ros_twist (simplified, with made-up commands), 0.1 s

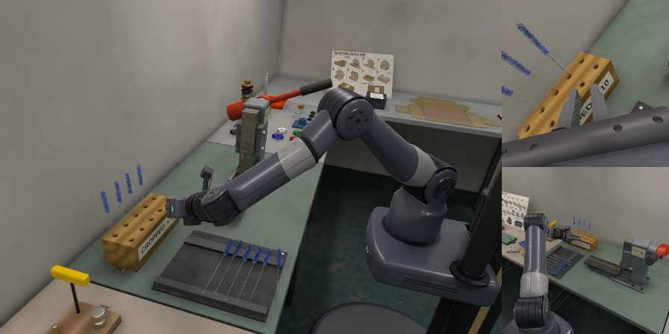R 702 226 111, 74 -48 -48, -63 -74 -23, 18. Base. Camera 330 963 660, 20 -87 -46, -96 -26 6

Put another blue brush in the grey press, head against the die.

twist: {linear: {x: -0.090, y: 0.021, z: -0.027}, angular: {x: 0.52, y: 0.32, z: -0.38}}
gripper: {position: 0.018}
cmd_vel: {linear: {x: 0.000, y: 0.000}, angular: {z: 0.00}}
